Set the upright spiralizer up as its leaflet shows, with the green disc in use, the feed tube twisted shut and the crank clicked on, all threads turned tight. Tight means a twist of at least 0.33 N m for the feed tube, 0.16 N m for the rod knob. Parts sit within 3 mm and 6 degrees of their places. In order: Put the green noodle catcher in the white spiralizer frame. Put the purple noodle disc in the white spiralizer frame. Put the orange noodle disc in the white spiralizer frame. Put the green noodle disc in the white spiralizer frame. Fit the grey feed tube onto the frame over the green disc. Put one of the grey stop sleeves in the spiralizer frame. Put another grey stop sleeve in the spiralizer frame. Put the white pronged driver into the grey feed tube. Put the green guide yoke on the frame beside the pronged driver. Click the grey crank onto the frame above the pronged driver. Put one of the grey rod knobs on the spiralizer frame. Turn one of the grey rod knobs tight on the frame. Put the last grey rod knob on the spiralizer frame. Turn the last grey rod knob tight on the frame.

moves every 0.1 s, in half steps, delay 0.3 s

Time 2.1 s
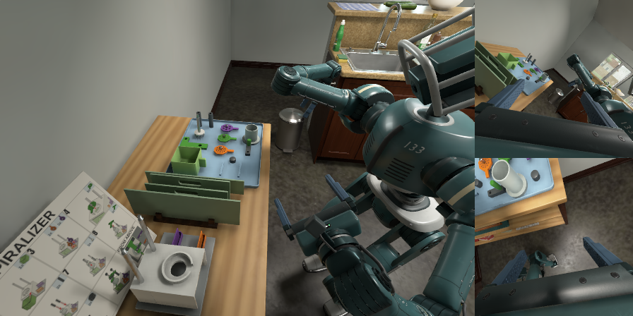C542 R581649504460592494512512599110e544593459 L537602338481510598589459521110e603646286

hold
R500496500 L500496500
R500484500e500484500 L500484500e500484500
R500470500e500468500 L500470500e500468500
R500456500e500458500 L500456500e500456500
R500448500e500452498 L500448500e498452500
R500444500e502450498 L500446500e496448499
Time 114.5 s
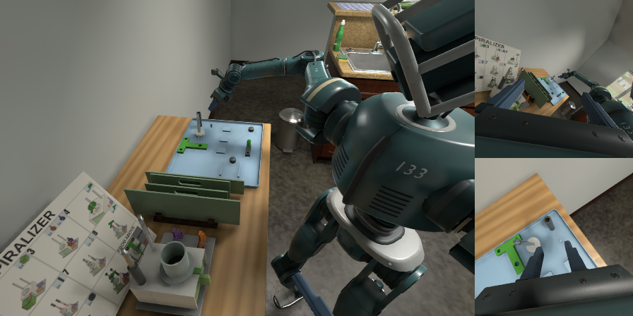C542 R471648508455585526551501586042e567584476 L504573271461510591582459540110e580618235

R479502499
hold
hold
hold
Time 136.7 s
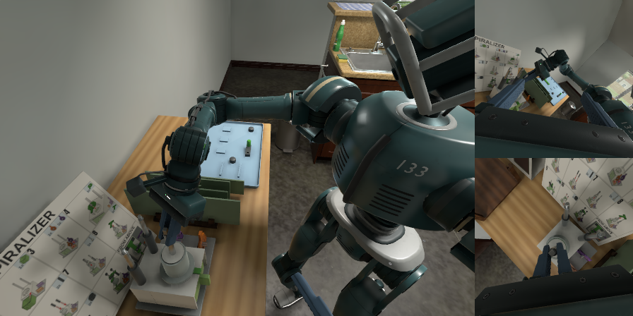C542 R462619317471590469426500568013e483591406 L504573271461510591582459540110e580618235

R500536500
R500522500
R500514500e500500500
R500510500e500498500
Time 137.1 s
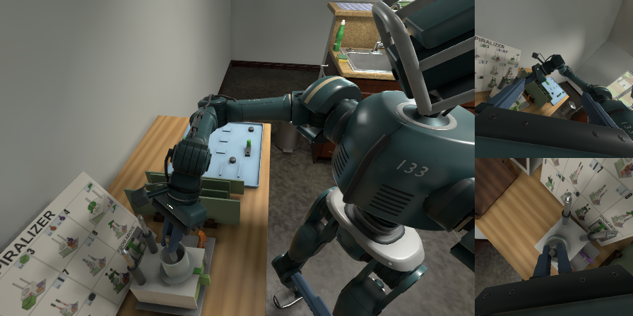C542 R462628317471590468426500568013e484595407 L504573271461511591582459540110e580618235

Re500500500
hold
hold
hold
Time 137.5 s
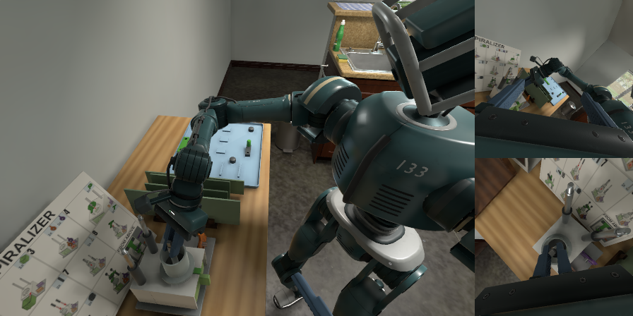C542 R462631317471590468426500568013e484596407 L504573271461510591582459540110e580618235

R500500500500500500523
hold
hold
hold
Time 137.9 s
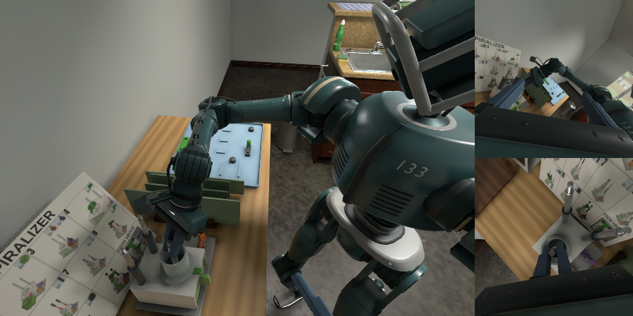C542 R462631317471590468426500568019e484596407 L504573271461510591582459540110e580618235

hold
hold
hold
hold
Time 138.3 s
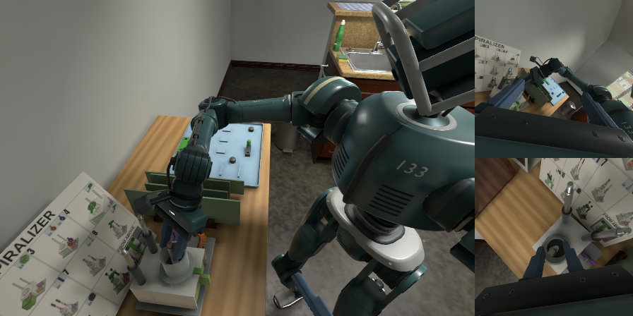C542 R462631317471590468426500568036e484596407 L504573271461510591582459540110e580618235

R506482507
R512462518500502500516
R522442542500504500500
R530440567501508498500
R528474598501516498500
R520516619503522497500
R519538629503524495500
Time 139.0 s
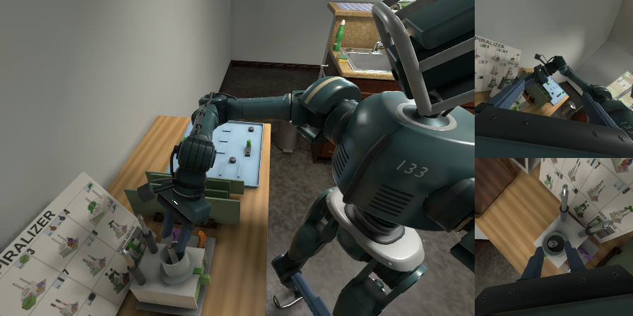C542 R467621325470590469429500570052e484592414 L504573271461510591582459540110e580618235

R519542629503524495500
R519544629503526495500
R517544630503526497500
R513540631503526497500
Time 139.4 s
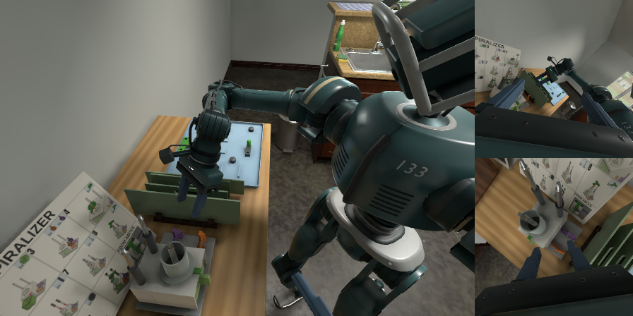C542 R471626351468591475441501581052e493592437 L504573271461510591582459540110e580618235

R509534632501526498500
R503530631501526498500
R496526630501524498500
R488522630501524498500e609454552
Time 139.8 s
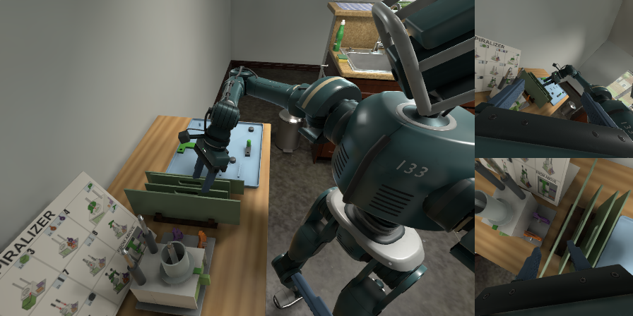C542 R474633375466592482456501590052e513588460 L504573271461510591582459540110e580618235

R485520633502526500500e603458537
R482518632500526502500e594464525
R482518632500526502500e579468514
R478520631500526502500e564480509
